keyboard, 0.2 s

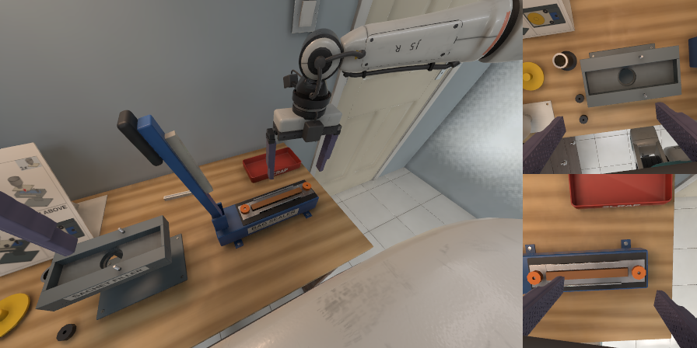R 93 333 326, 0 100 0, 98 0 21, 128. L -338 246 66, 0 100 0, 91 0 41, 128. Base. Head -24 47. Camera 517, 0 73 68, 100 0 0

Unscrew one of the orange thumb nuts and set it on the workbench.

R> d13 f12 w6 e20 x40
